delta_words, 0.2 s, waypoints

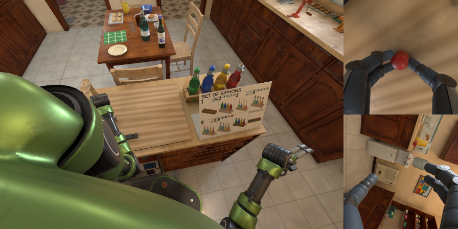R 607 636 164, 94 24 25, 12 -91 41, 80, tips 0 -49 145, 12 47 146, -12 48 146. L -397 755 424, 10 99 -5, -89 11 44, 20, tips 0 19 144, 12 -19 146, -12 -17 146. Base. Camera 786, 0 85 53, 100 0 0

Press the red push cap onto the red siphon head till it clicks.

R right 0 open 1t500499500i500500500m500501500 L right 10 up 33 away 8 cw 1 close 15t500482492i500515494m500516494 B500500500
